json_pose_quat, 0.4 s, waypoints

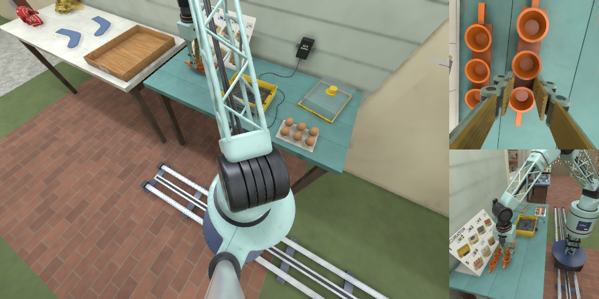R 684 -643 71, 1 -1 -100, 0 100 -1, 36. Base. Camera 14 152 736, 24 -43 -87, -87 -50 0
{"arm": {"position": [0.684, -0.643, 0.071], "rotation": [0.003, 0.002, 1.000, -0.004], "gripper": 0.036}, "base": [0.000, 0.000, 0.000]}

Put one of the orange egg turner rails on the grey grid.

{"arm": {"position": [0.557, -0.612, 0.122], "rotation": [-0.001, 0.003, 1.000, 0.000], "gripper": 0.026}}
